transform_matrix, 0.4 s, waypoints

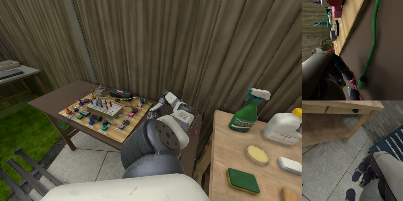R 392 -471 1064, 0 0 -100, 100 0 0, 6, tips 18 32 106, 18 62 108, 7 44 74, -10 40 66, -22 39 59. L 134 653 821, -2 -72 -69, 100 -4 2, 9, tips 18 -30 106, 18 -64 108, 6 -43 74, -10 -41 66, -22 -39 60. Base. Head 85 36. Camera 58 87 1430, 7 80 -59, 100 -9 0
right matrix: 0.001 1.000 -0.004 0.392 1.000 -0.001 -0.002 -0.471 -0.002 -0.004 -1.000 1.064; gripper: 0.006; thumb: 0.018 0.032 0.106; index: 0.018 0.062 0.108; middle: 0.007 0.044 0.074; ring: -0.010 0.040 0.066; little: -0.022 0.039 0.059
left matrix: 0.042 0.999 -0.021 0.134 0.691 -0.044 -0.721 0.653 -0.721 0.016 -0.692 0.821; gripper: 0.009; thumb: 0.018 -0.030 0.106; index: 0.018 -0.064 0.108; middle: 0.006 -0.043 0.074; ring: -0.010 -0.041 0.066; little: -0.022 -0.039 0.060
base: 0.000 0.000 0.000
head: 1.482 0.630

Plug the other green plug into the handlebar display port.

right matrix: 0.000 1.000 -0.003 0.392 1.000 0.000 0.003 -0.471 0.003 -0.003 -1.000 1.064; gripper: 0.007; thumb: 0.018 0.031 0.106; index: 0.018 0.062 0.107
left matrix: 0.010 1.000 0.008 0.136 0.654 0.000 -0.757 0.652 -0.757 0.013 -0.654 0.799; thumb: 0.017 -0.029 0.106; index: 0.017 -0.065 0.108; little: -0.021 -0.039 0.060
head: 1.474 0.632
